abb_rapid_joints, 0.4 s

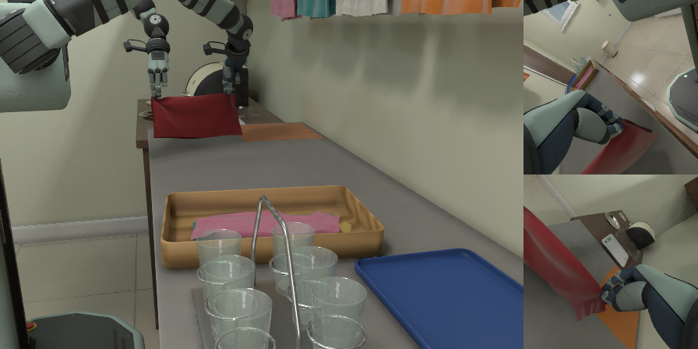R joints 123 -2 35 70 -8 -41 -61, 549 76 153, 0 -1 -100, 10 100 -1, 0, tips 17 41 102, 19 52 104, 5 39 104, -8 36 47. L joints 153 28 21 131 -4 -28 -86, 345 89 155, 0 0 -100, 10 100 0, 0, tips 12 -30 104, 18 -39 104, 5 -34 103, -8 -36 47. Torso joints 675. Base. Camera 213 -1285 342, 29 91 -29, 95 -30 0
T_ROB_R: MoveAbsJ [122.6,-2.0,34.5,70.1,-7.6,-41.0,-60.9], vmax, fine, tool0;
T_ROB_R: g_MoveTo 0.0;
T_ROB_R: Set_thumb [16.6,40.5,102.3];
T_ROB_R: Set_index [19.5,52.1,103.8];
T_ROB_R: Set_middle [5.1,39.4,104.4];
T_ROB_R: Set_ring [-8.3,35.9,47.0];
T_ROB_L: MoveAbsJ [152.8,28.0,20.9,131.2,-3.8,-27.7,-86.3], vmax, fine, tool0;
T_ROB_L: g_MoveTo 0.0;
T_ROB_L: Set_thumb [12.0,-29.9,103.6];
T_ROB_L: Set_index [18.2,-38.6,104.3];
T_ROB_L: Set_middle [4.5,-33.8,102.8];
T_ROB_L: Set_ring [-8.4,-36.5,46.6];
Set_torso [675.0];
Set_base [0.0,0.0,0.0];

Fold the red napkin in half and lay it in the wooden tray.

T_ROB_R: MoveAbsJ [122.5,-2.2,34.6,69.9,-7.5,-41.0,-60.9], vmax, fine, tool0;
T_ROB_R: Set_thumb [14.0,48.4,98.7];
T_ROB_R: Set_index [19.1,50.3,104.0];
T_ROB_R: Set_middle [4.9,34.7,101.9];
T_ROB_R: Set_ring [-8.3,35.9,46.9];
T_ROB_L: MoveAbsJ [152.9,28.2,20.7,131.2,-3.8,-27.8,-86.5], vmax, fine, tool0;
T_ROB_L: Set_thumb [13.7,-42.0,99.5];
T_ROB_L: Set_index [16.6,-31.2,101.5];
T_ROB_L: Set_middle [4.5,-31.6,101.4];
T_ROB_L: Set_ring [-8.4,-35.8,47.1];
Set_base [-9.8,-120.7,0.0];
